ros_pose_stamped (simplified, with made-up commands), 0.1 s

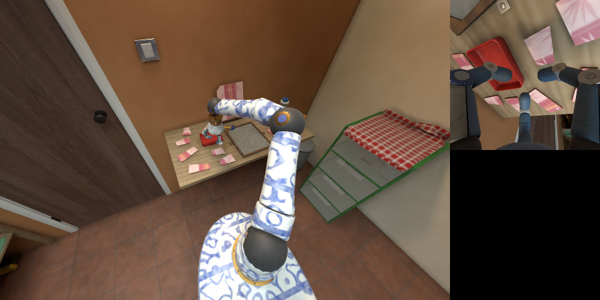R 634 -25 901, 23 -2 -97, -59 79 -15, 41, tips 0 -29 132, 25 14 132, -25 14 132. Base. Camera 15 126 1498, 64 -22 -74, -32 -95 0
pose: {position: {x: 0.6335, y: -0.0251, z: 0.9013}, orientation: {x: -0.321, y: 0.940, z: -0.045, w: 0.107}}
gripper: {position: 0.0407}
thumb: {thumb_x: 0.0000, thumb_y: -0.0286, thumb_z: 0.1324}
index: {index_x: 0.0246, index_y: 0.0139, index_z: 0.1321}
middle: {middle_x: -0.0246, middle_y: 0.0139, middle_z: 0.1321}
base: {forward: 0.0000, left: 0.0000, turn_left: 0.000}

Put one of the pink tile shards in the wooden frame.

pose: {position: {x: 0.6337, y: -0.0245, z: 0.8838}, orientation: {x: -0.323, y: 0.944, z: -0.030, w: 0.058}}
gripper: {position: 0.0410}
thumb: {thumb_x: 0.0000, thumb_y: -0.0284, thumb_z: 0.1323}
index: {index_x: 0.0252, index_y: 0.0142, index_z: 0.1324}
middle: {middle_x: -0.0252, middle_y: 0.0142, middle_z: 0.1324}
